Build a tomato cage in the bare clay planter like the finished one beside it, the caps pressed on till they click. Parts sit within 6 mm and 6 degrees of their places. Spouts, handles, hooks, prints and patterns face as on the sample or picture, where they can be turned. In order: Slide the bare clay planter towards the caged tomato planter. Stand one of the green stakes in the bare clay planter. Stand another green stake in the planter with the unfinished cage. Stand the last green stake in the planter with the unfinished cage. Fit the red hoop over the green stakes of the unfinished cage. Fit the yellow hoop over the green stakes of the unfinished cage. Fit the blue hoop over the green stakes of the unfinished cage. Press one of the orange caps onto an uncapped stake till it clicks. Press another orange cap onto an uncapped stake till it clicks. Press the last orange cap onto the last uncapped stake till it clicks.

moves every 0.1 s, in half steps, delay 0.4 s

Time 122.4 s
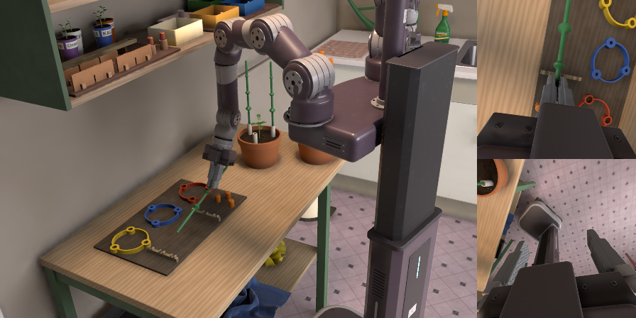C528 R636648671500600500599500516094e616534635 L471712603473592471414490549007e493593610

L538446585537500485500
L540444584536500484500
L540444581536502484500
L540442584535502482500
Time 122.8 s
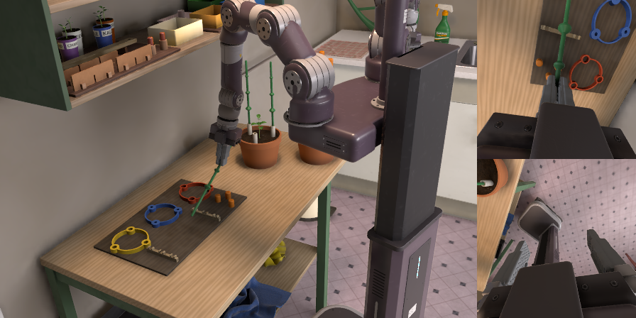C528 R636648671500600500599500516094e616534635 L477702618480598493413485547007e499578609

L542440584535502479500
L544438583535500479500
L542434584535500479500
L542430584532500479500
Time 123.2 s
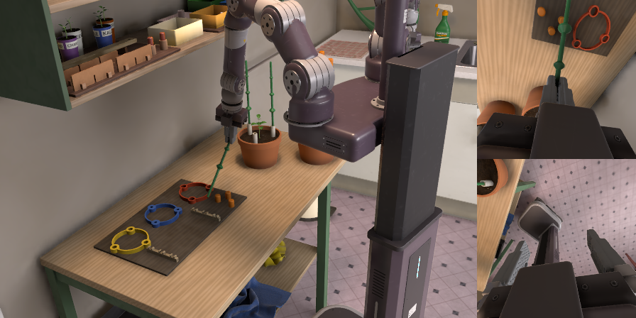C528 R636648671500600500599500516094e616534635 L487689639492597521411483542007e504568607

L542428584531500478500
L542428584531500475500
L541430585531500475500
L534432586529500476500
